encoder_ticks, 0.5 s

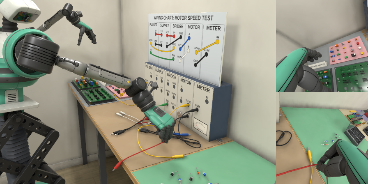R joints 73 116 -93 102 54 -50 89, 286 -696 78, 10 2 -99, 19 -98 0, 0, tips 15 41 125, 17 51 125, 7 45 62, -10 43 56, -22 42 51. L joints 99 41 -62 108 66 -100 59, 512 113 353, 0 0 -100, -100 0 0, 96, tips 15 12 123, 21 -106 124, 4 -106 125, -13 -107 122, -28 -104 102. Torso joints 252. Base. Camera -320 -1164 510, 67 67 -31, 70 -71 -1
2880,3363,994,3212,2662,1478,3065,0,15,41,125,17,51,125,7,45,62,-10,43,56,-22,42,51,3171,2509,1341,3273,2799,907,2714,96,15,12,123,21,-106,124,4,-106,125,-13,-107,122,-28,-104,102,252,0,0,2048

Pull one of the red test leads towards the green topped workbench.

2879,3377,997,3201,2681,1488,3041,0,17,60,117,20,33,118,7,45,62,-10,44,56,-22,42,51,3172,2508,1341,3274,2799,905,2715,96,15,12,123,21,-106,124,4,-106,125,-13,-107,122,-28,-104,102,252,0,0,2048
